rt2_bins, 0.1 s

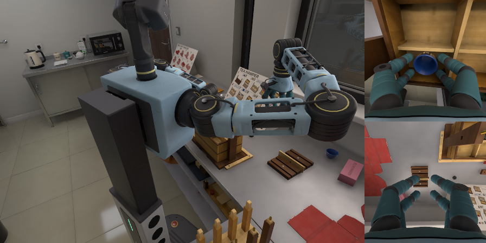R 412 -299 336, 0 0 -100, 33 94 0, 21, tips 18 -18 131, 19 19 131, -19 18 131, -19 -19 131. L 386 27 119, 2 11 -99, -34 -93 -11, 45, tips 19 31 130, 19 -31 131, -19 -31 131, -19 30 131. Base. Camera -314 -538 753, 58 61 -54, 69 -72 -9

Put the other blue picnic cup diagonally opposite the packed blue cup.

0 128 128 128 128 128 128 208 128 128 128 128 128 128 128 128 128 128 128 128 128 128 148 128 128 128 142 128 128 128 128 128 128 128 128 128 128 128 128 128 128 128
